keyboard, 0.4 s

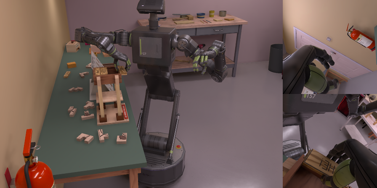R -143 628 1633, -4 99 12, 96 1 26, 40, tips 13 18 125, 21 73 126, 4 73 125, -13 72 121, -27 70 109. L 302 564 1399, -24 73 -64, 73 57 38, 33, tips 15 -23 124, 24 -71 125, 6 -71 125, -10 -40 66, -21 -39 59. Base. Camera 952, -1 44 90, 100 3 0

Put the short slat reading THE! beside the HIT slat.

R> a6 s1 x15 thumb 2 0 0
